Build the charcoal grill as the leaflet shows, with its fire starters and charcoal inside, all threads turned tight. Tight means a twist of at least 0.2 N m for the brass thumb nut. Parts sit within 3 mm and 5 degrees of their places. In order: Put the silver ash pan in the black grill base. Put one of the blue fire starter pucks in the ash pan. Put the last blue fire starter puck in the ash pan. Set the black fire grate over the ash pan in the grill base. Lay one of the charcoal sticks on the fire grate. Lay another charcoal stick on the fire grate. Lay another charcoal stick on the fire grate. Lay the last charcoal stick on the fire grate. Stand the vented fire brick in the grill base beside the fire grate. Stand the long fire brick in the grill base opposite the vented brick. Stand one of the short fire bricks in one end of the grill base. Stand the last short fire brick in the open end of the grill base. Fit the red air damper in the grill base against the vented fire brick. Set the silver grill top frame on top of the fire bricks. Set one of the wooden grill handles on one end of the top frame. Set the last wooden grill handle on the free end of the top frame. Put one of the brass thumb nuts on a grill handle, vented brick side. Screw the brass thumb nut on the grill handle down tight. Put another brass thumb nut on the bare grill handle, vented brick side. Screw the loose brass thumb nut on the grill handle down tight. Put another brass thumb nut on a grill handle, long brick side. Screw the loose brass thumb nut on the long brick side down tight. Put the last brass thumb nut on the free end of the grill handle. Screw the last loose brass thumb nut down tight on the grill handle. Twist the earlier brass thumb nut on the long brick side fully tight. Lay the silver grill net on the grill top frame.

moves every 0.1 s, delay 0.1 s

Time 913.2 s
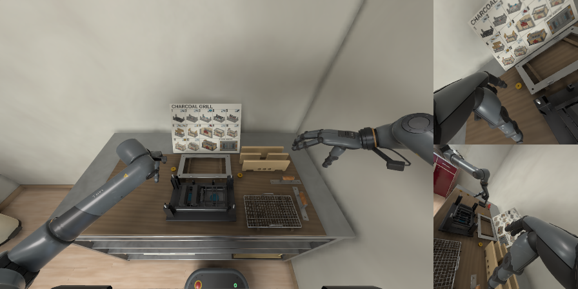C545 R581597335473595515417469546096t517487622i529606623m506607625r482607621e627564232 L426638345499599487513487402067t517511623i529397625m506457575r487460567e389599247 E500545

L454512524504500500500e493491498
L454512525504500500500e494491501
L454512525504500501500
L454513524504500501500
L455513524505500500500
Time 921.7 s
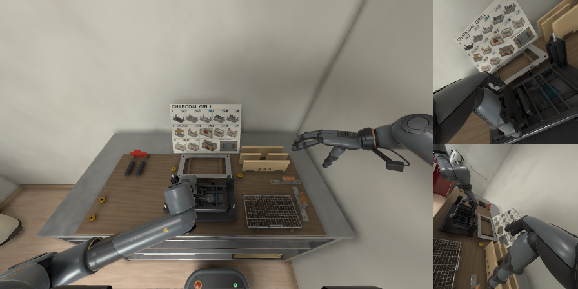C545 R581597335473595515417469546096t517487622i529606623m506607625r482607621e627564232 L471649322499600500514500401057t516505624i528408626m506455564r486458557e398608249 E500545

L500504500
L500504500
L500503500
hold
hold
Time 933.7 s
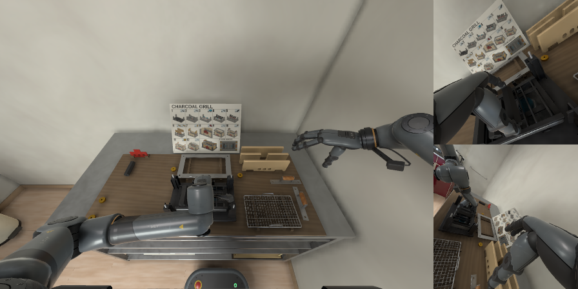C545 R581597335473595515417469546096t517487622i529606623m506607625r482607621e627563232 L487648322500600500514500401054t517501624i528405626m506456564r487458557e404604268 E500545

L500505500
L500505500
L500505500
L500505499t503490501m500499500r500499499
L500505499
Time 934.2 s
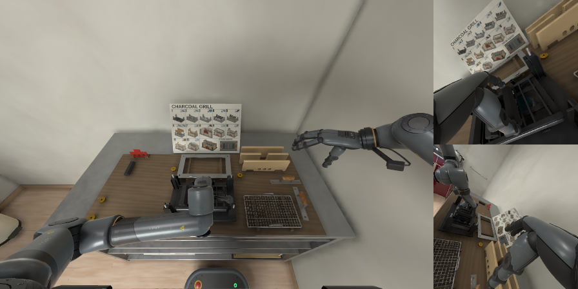C545 R581597335473595515417469546096t517487622i529606623m506607625r482607621e627563232 L487651322500600500514500401054t517501624i528405626m506455564r486458557e404605268 E500545

hold
L500500500
hold
hold
Lt500490501
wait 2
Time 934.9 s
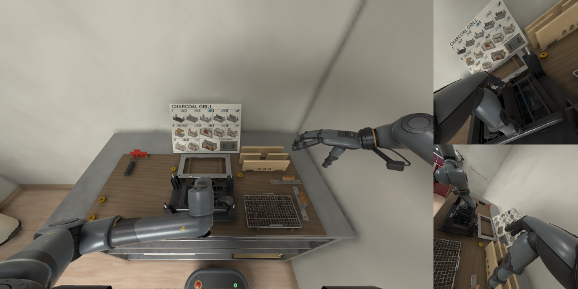C545 R581597335473595515417469546096t517487622i529606623m506607625r482607621e627563232 L487651322500600500514500401055t518501624i528405626m506455564r486457556e404605268 E500545

Li499510501
Lt500495501i499505501
Lt501500500i500499500
Lt500501500
Lt500501500i500499500
Lt500502500i500499500
Lt500500501i500498500
Lt501508499i501494499m500501505r500502504
Lt500508498i501493498m500500506r500501505
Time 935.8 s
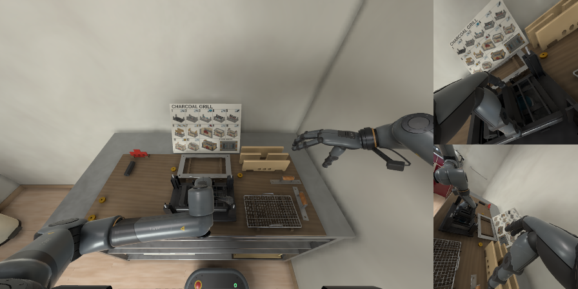C545 R581597335473595515417469546096t517487622i529606623m506607625r482607621e627563232 L487651322500600500514500401062t517506624i529399625m506455565r486457557e404605268 E500545

Lt500508498i501494498m500500506r500501505
Lt499504499i500497499m500500506r500501506
hold
L499492500m500501504r500501504
L499480500
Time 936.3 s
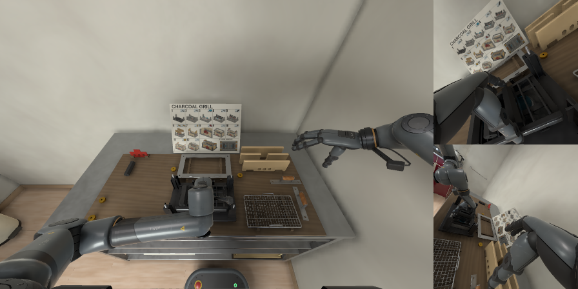C545 R581597335473595515417469546096t517487622i529606623m506607625r482607621e627563232 L487650322500600500514500401072t517513622i529394624m506456574r487459565e404604268 E500545

L500466500
L499455501498500500500t500497501i500503501
L492457509495500500500e499489514
L481467521492500501500t500498501
L469483529490500501500
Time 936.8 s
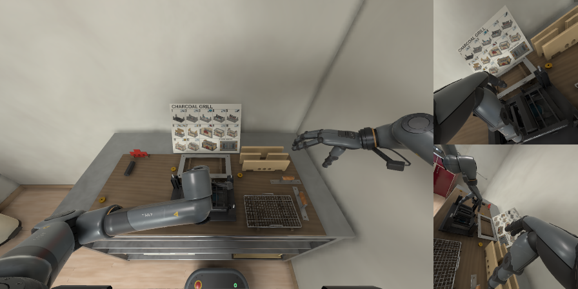C545 R581597335473595515417469546096t517487622i529606623m506607625r482607621e627564232 L482630326500600494514494401068t517511623i529397625m506456575r487460566e403600273 E500545

L461497533490500500500
L456506530494500500500
L453509524499500500500
L451509518502500500500e472483478
L450509516503500500500
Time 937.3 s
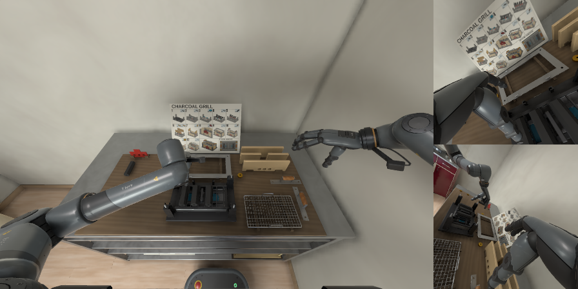C545 R581597335473595515417469546096t517487622i529606623m506607625r482607621e627564232 L457633340500599486514486402068t517511623i529397625m506456575r487460566e391592266 E500545

L450509516503500500500
L450509516503500500500
L450509516
L449510516502500501500
L450510515503500501500
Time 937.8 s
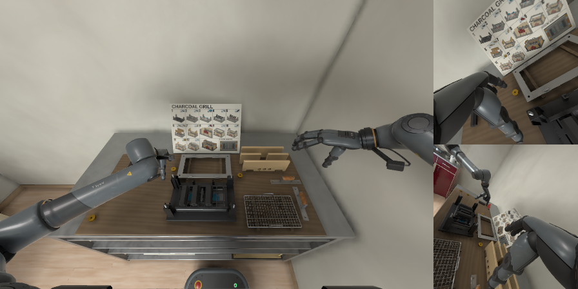C545 R581597335473595515417469546096t517487622i529606623m506607625r482607621e627564232 L432637347499599489513489401068t517511623i529397625m506456575r487460566e381584255 E500545

L450509515503500500500e489484488
L450508516503500500500
L449508516
L450509516502499500500
L450510516503499500500
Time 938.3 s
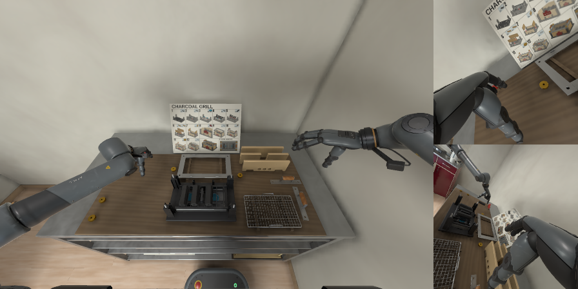C545 R581597335473595515417469546096t517487622i529606623m506607625r482607621e627564232 L402642356500600494514494401068t517511623i529397625m506456575r487460566e377577251 E500545

L450509516503500501500
L450509515503500501500
L451510515
L452513515502500500500
L463517512503500501500
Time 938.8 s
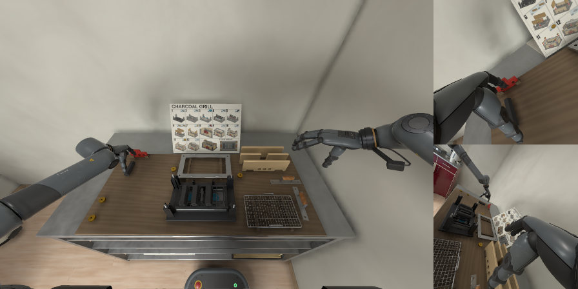C545 R581597335473595515417469546096t517487622i529606623m506607625r482607621e627564232 L378648363499600497513497401067t517511623i529397625m506456575r487460566e378577253 E500545

L479522507
L492519503
L499509501501500500500
hold
hold
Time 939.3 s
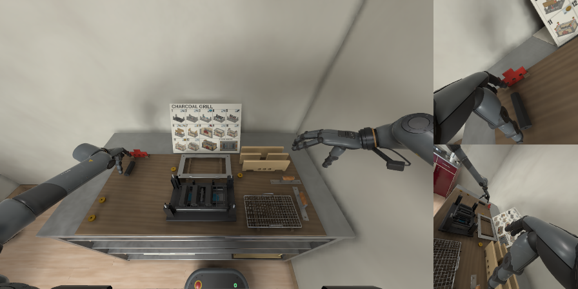C545 R581597335473595515417469546096t517487622i529606623m506607625r482607621e627563232 L372655365499600500513500401067t517511623i529397625m506456575r487460566e380581255 E500545

hold
hold
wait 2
L500508500
L500516500500501500500
L501520500
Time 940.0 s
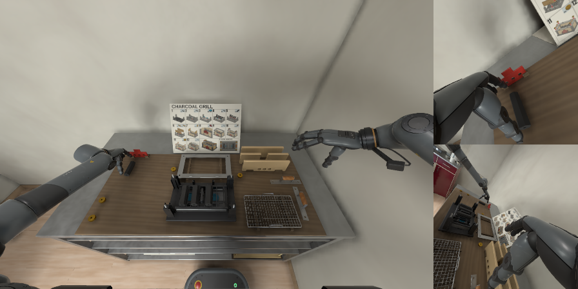C545 R581597335473595515417469546096t517487622i529606623m506607625r482607621e627563232 L373658365499600500513500401067t517511623i529397625m506456575r487460566e381583256 E500545

L500518500
L500515500
L500509500
hold
hold
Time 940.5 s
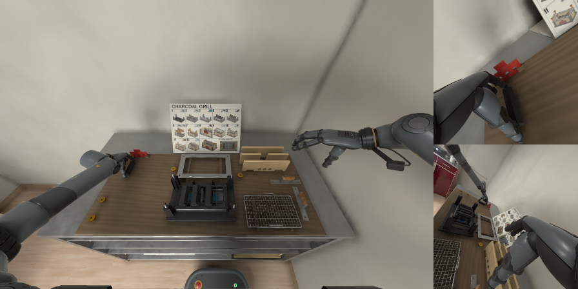C545 R581597335473595515417469546096t517487622i529606623m506607625r482607621e627563232 L373665365499600500513500401067t517511623i529397625m506456575r487460566e383586257 E500545

hold
Lt500494501i499506500
hold
L500500500i500505500
Lt500502500i500505500
Lt500500501i500504501
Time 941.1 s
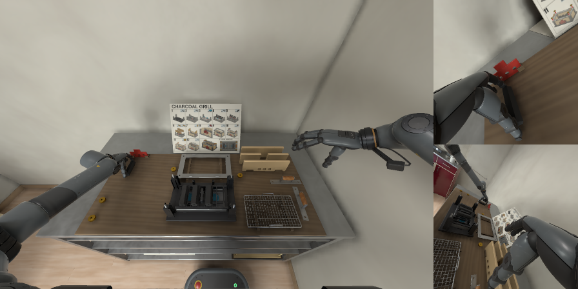C545 R581597335473595515417469546096t517487622i529606623m506607625r482607621e627563232 L373665365499600500513500401061t517508623i528405625m506456575r487460566e383586257 E500545

Lt500495502i499508502m500500498r500500499
Lt500488502i499510501m500500497r500500497
Lt500488502i499510501
Lm500500497r500500497
Lt501490502i499511500m500500497r500500497
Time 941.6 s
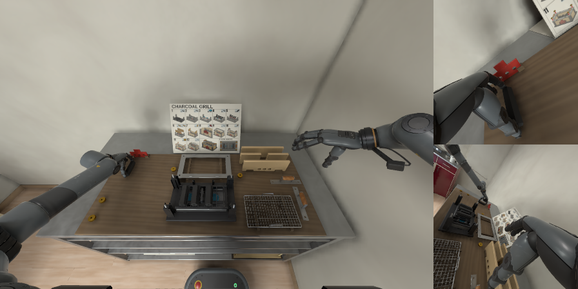C545 R581597335473595515417469546096t517487622i529606623m506607625r482607621e627563232 L373665365499600500513500401055t516504624i528407626m506456571r487460563e383586257 E500545

Li499512500m500500497
Lm500500497r500500497
hold
L500493500i499511501m500500497r500499497
L500482500e493487497
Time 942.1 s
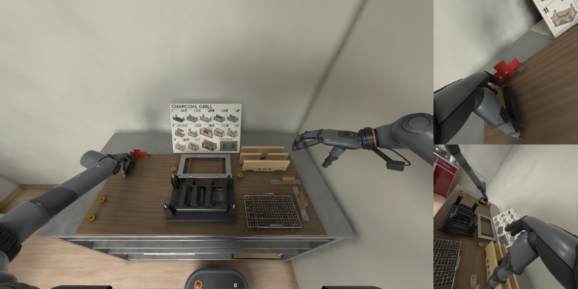C545 R581597335473595515417469546096t517487622i529606623m506607625r482607621e627563232 L373664365499600500513500401057t516505624i528407625m506456567r487459559e383586257 E500545

L501469499m500500497r500499498
L502461499499500500500
L511458496
L526460493498500500500t502490502m500499499r500499499
L539469489497500500500
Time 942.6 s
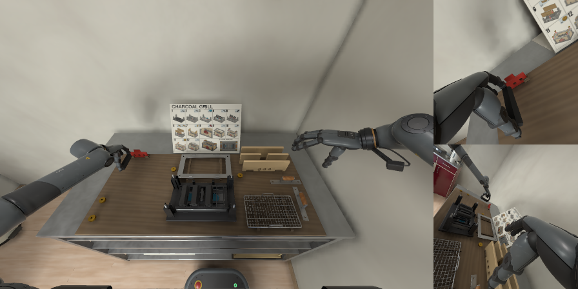C545 R581597335473595515417469546096t517487622i529606623m506607625r482607621e627564232 L380643363498600498513498401057t516504624i528407625m506456564r487458557e377575253 E500545

L547478486
L551484485498500499500
L551487485498500499500
L551487485498500500500
L552487485497500500500e502502506
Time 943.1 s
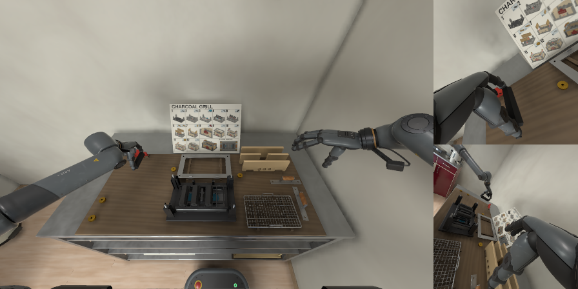C545 R581597335473595515417469546096t517487622i529606623m506607625r482607621e627564232 L405635356498600495513495401057t517505624i528407625m506455564r486457556e376574250 E500545

L552487485
L552486486498501500500
L552487485498501500500
L552487485498500499500
L551487485498500499500
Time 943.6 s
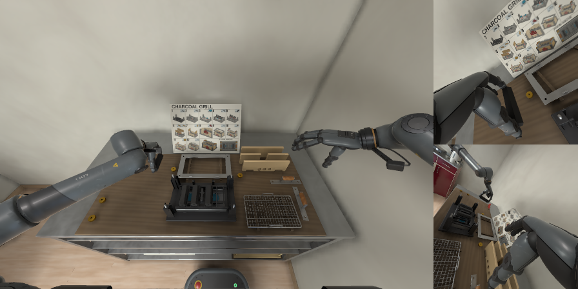C545 R581597335473595515417469546096t517487622i529606623m506607625r482607621e627563232 L433628349499600492513492401057t517505624i528407625m506455564r486457556e380579257 E500545

L551486485498500500500
L552486485498500500500e518512527
L552487485497500500500
L551487484
L551487483
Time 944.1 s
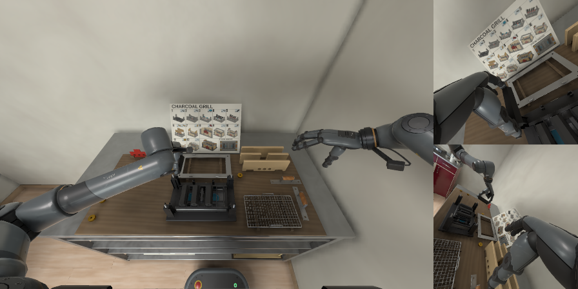C545 R581597335473595515417469546096t517487622i529606623m506607625r482607621e627563232 L460621341499599488513489402057t517505624i528407625m506455564r486457556e390586271 E500545

L551487481
L550487480
L549487477501501500500e534506526
L547487473503500500500e534505523
L542495471504500500500e532508516
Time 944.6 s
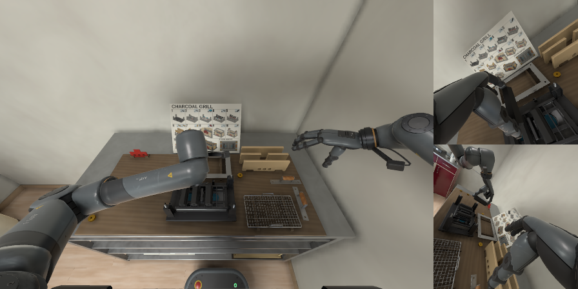C545 R581597335473595515417469546096t517487622i529606623m506607625r482607621e627563232 L489614328499600491514492401057t517505624i528407625m506455564r486457556e408592285 E500545

L537510472506500499500e527511508
L526528478506500499500e515512499
L512543489504500500500e502511492
L502552497e494511487
L499554500e493510487
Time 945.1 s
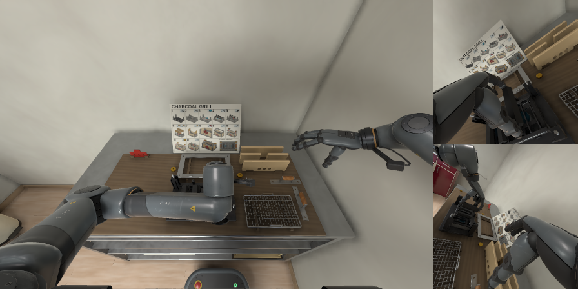C545 R581597335473595515417469546096t517487622i529606623m506607625r482607621e627563232 L499633322498600499514499401057t517505624i528407625m506455564r486457556e414597285 E500545

L499546500
L500532500
L500518500
Lt500490502
hold
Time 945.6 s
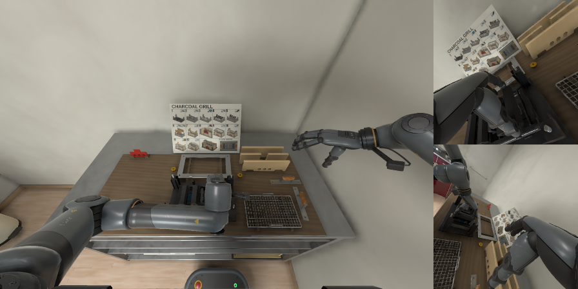C545 R581597335473595515417469546096t517487622i529606623m506607625r482607621e627563232 L499645322498600498513499401057t517505624i528407625m506455564r486457556e413600281 E500545

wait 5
L500500500
hold
hold
hold
L500502500501500499500
L501504501501499499500
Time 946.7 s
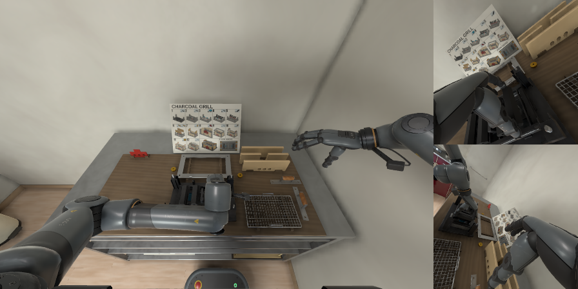C545 R581597335473595515417469546096t517487622i529606623m506607625r482607621e627563232 L499645322499600499513499401057t516505624i528407625m506455564r486457556e413601281 E500545

L501505501500499499500
L501505501t502490502
L500505500
L500505500
L500505500
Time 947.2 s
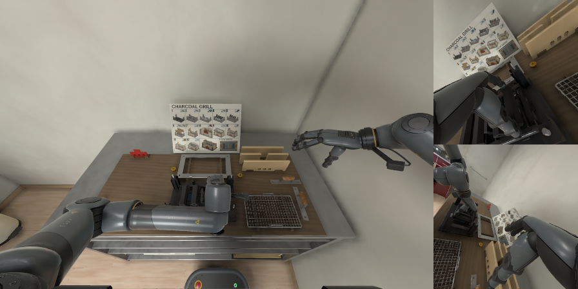C545 R581597335473595515417469546096t517487622i529606623m506607625r482607621e627563232 L499648322500600499514499401057t516505624i528407625m506455564r486457556e414601280 E500545

L500505500
L499505500
L500504500
L500503500
hold
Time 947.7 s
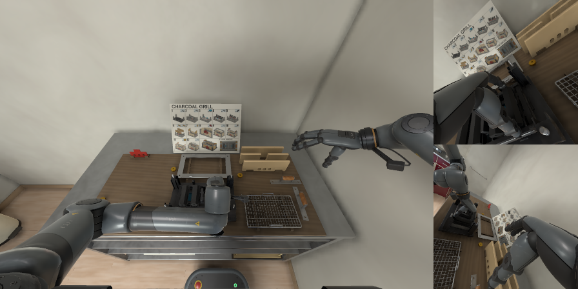C545 R581597335473595515417469546096t517487622i529606623m506607625r482607621e627563232 L499651322500600499514499401057t516505624i528407625m506455564r486457556e414602280 E500545

hold
Lt501493502i499509501
Lt501498500i500503500
Lt500501500i500499500
Lt500501500i500499500
Lt500502500i500498501
Li500498500
Lt500504499i500494500m500500502r500501502
Lt501505499i501493499m500501505r500501505
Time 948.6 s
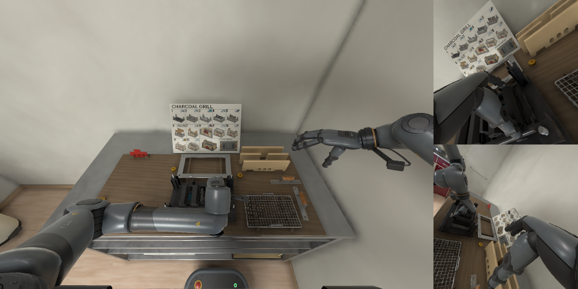C545 R581597335473595515417469546096t517487622i529606623m506607625r482607621e627564232 L499651322500600499514499401062t517508624i528403625m506455564r486457556e414602280 E500545

Li501492498m500502507r500501505
Lt500503499i500496499m500501507r500501506
Lm500500506r500501505
Lr500501504
Rr501492501
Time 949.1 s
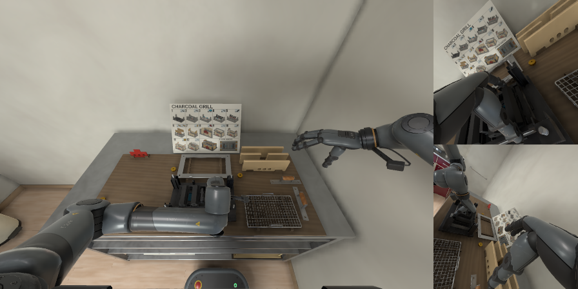C545 R581597335473595515417469546096t517487622i529606623m506607625r482607621e627564232 L499651322500600499514499401071t517513622i529395624m506457573r487460565e414602280 E500545

Rr503463497 Lm500500501r500500501
Rr505438472 Lr500500501
Rr504446451
Rr502472455
Rr500494475
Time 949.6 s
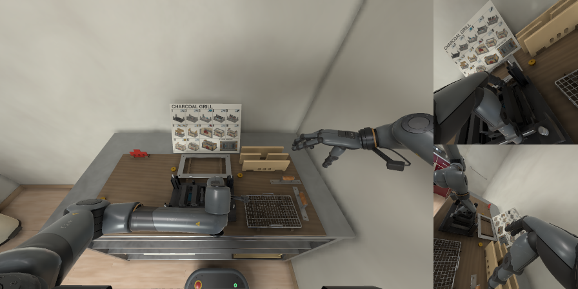C545 R581597335473595515417469546096t517487622i529606623m506607625r487542585e627563232 L499651322500600499514499401071t517513622i529394624m506457574r487460567e414602280 E500545

Rr500499492
Rr500500495
Rr500500496 Le501504496
Le504515484
Le508524473
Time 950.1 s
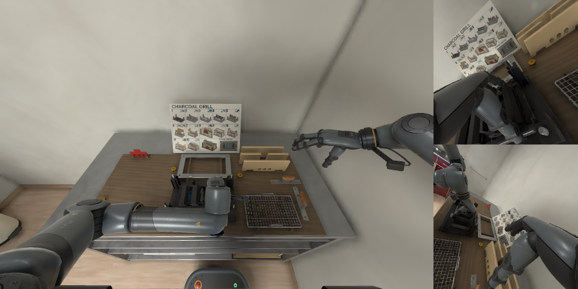C545 R581597335473595515417469546096t517487622i529606623m506607625r487540567e627563232 L499651322500600499514499401071t517513622i529394624m506457574r487460567e414605277 E500545

Le511527469
Le513525469
L501500500e515523469
Le514517474
L500500500
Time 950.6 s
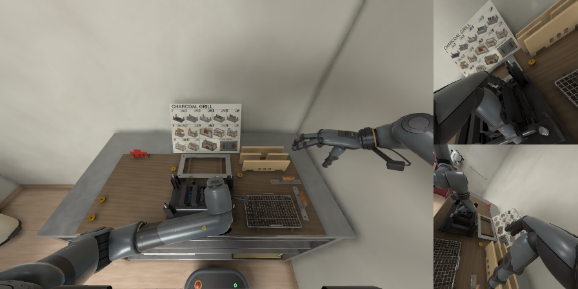C545 R581597335473595515417469546096t517487622i529606623m506607625r487540567e627563232 L499651322500600498514498401071t517513622i529394624m506457574r487460567e422617261 E500545

hold
hold
hold
Re499508500
Re496522502
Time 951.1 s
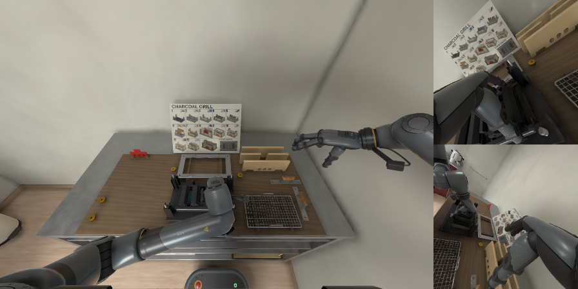C545 R581597335473595515417469546096t517487622i529606623m506607625r487540567e627565232 L499651322500600499514499401071t517513622i529394624m506457574r487460567e422617260 E500545

Re494530502
Re492532504
Re490533505
Re490528506
hold
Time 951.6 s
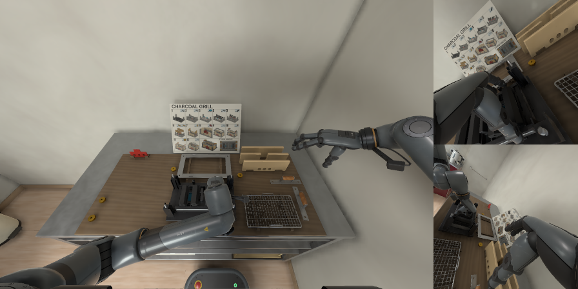C545 R581597335473595515417469546096t517487622i529606623m506607625r487540567e623581234 L499651322500600499514499401071t517513622i529394624m506457574r487460567e422617261 E500545

hold
hold
R499491501499505499500 L497485502498504499500
R498484503498510498500t500503501i500498501m500497500 L492470505496508498500
R496487507496513498500t500508502i499492501m500492500 L480465513495512498500
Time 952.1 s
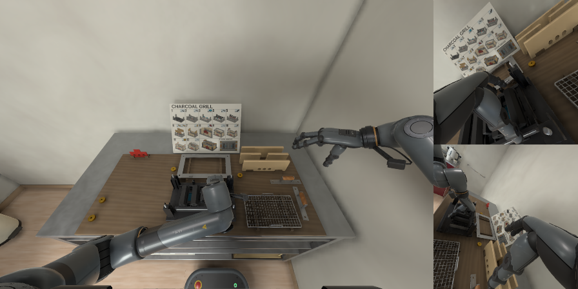C545 R580593336475596515420471553096t517488622i529606624m506606625r487540567e623579234 L497645323501600496509496400071t517513622i529394624m506457574r487460567e420616262 E500545

R493498512496516498500t500512502i499489501m500488500 L468468521494513497500
R490513518496517497500t500511501i499488500m500488500 L460474526493514497500
R488526521496517497500t500511500i499489500m500488500 L456480526494514497500
R487532523496517497500t500509500i499488500m500488500 L454484522497514497500
R487533524496517498500t500510500i499488500m500488500 L454485516499515496500
